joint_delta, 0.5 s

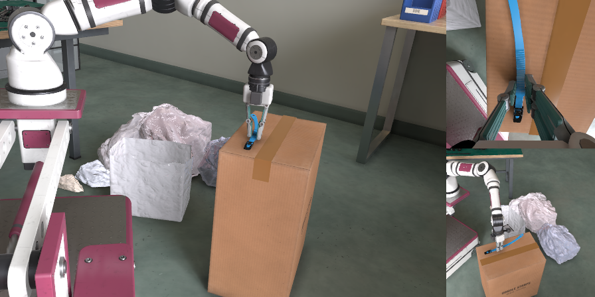R joints 77 69 -53 71 -125 -64 -109, 220 -637 541, -2 -2 -100, -41 -91 3, 17. Torso joints 94. Camera -945 -250 1021, 89 -22 -41, -21 -97 8

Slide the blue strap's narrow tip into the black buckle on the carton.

R512493501519501507474494
